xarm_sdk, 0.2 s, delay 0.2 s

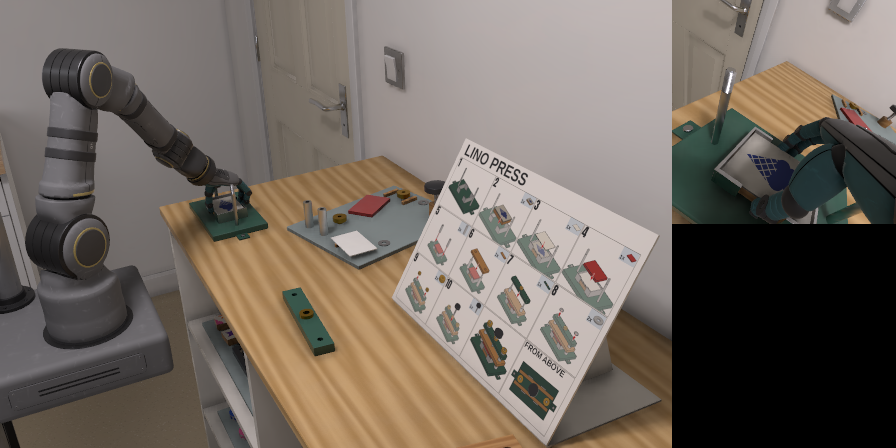R 399 304 980, 0 30 -95, 100 0 0, 54, tips 13 5 105, 20 72 105, 6 72 105. Base. Camera 38 -1215 1652, 34 84 -43, 91 -40 -7
arm.set_servo_cartesian([399.3, 303.7, 979.8, 179.8, -17.5, 90.0])
arm.set_gripper_position(574)
arm.move_thumb(13.2, 5.1, 104.6)
arm.move_index(19.5, 72.0, 105.5)
arm.move_middle(5.6, 72.2, 105.2)
base.move(0.0, 0.0, 0.0)

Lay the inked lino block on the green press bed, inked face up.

arm.set_servo_cartesian([399.0, 303.7, 979.9, 179.8, -17.5, 90.0])
arm.set_gripper_position(552)
arm.move_thumb(13.2, 5.6, 104.6)
arm.move_middle(5.6, 72.3, 105.2)
base.move(0.0, 0.1, 0.0)
